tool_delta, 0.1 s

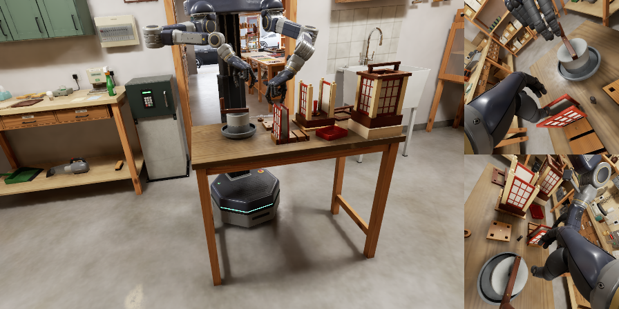R 39 242 1267, 0 100 0, 96 0 -28, 50, tips 15 14 124, 24 79 125, 6 80 126, -10 40 66, -21 40 59. L 178 305 1163, -1 100 -1, 99 2 14, 28, tips 15 -25 124, 24 -68 126, 6 -68 126, -10 -40 66, -21 -39 59. Base. Camera 1303, -3 43 90, 100 8 0

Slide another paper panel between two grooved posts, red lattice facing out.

R500500500t500501500i500500500m500500500r500500500l500500499 L500502512500500500499t500500500i500500500m500500500r500500500l500500499 B500500500
